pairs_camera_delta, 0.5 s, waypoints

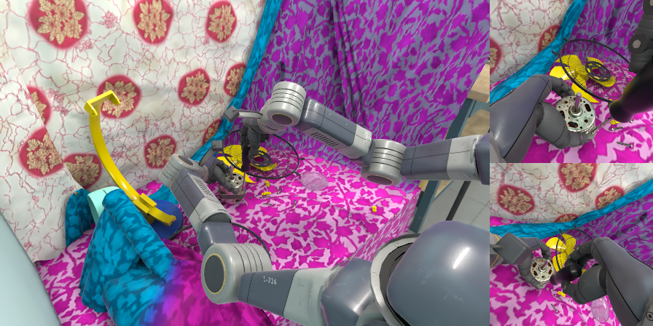R 12 -29 865, -13 76 63, -24 -64 73, 18, tips 15 32 123, 24 67 125, 6 63 124, -10 40 62, -21 39 56. L -42 52 971, 63 50 59, 28 56 -78, 68, tips 15 -6 125, 23 -88 125, 6 -89 126, -11 -43 56, -22 -42 51. Camera 675, -2 -81 -59

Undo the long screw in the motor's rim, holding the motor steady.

R: position x=-10 y=-1 z=+2 rotation rx=+0.0 ry=-8.2 rz=-11.5 grip=-15 thumb thumb_x=+1 thumb_y=+14 thumb_z=-4 index index_x=-1 index_y=-9 index_z=-2 middle middle_x=+0 middle_y=-6 middle_z=-2 ring ring_x=+0 ring_y=+0 ring_z=-4 little little_x=+0 little_y=+0 little_z=-4 | L: position x=+0 y=+0 z=-1 rotation rx=-0.1 ry=+0.0 rz=+0.0 grip=-15 thumb thumb_x=+2 thumb_y=-43 thumb_z=-9 index index_x=-1 index_y=+21 index_z=-2 middle middle_x=+0 middle_y=+23 middle_z=-5 ring ring_x=+1 ring_y=+0 ring_z=+1 little little_x=+1 little_y=+1 little_z=+1
